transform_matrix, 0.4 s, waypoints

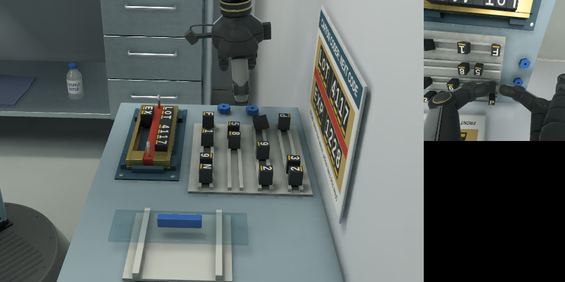R 722 355 88, 6 7 -100, -64 76 2, 17, tips 0 -21 158, 30 125 157, 0 19 160, -30 124 157. Base. Camera 1296 -446 572, -54 66 -52, 77 64 2
matrix: -0.762 -0.644 0.060 0.722 -0.640 0.765 0.075 0.355 -0.094 0.019 -0.995 0.088; gripper: 0.017; thumb: 0.000 -0.021 0.158; index: 0.030 0.125 0.157; middle: 0.000 0.019 0.160; ring: -0.030 0.124 0.157
base: 0.000 0.000 0.000

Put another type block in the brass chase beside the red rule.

matrix: -0.751 -0.650 0.117 0.793 -0.642 0.760 0.101 0.413 -0.154 0.001 -0.988 0.079; index: 0.030 0.124 0.157; middle: 0.000 0.020 0.161; ring: -0.030 0.124 0.158
base: -0.001 0.000 0.000
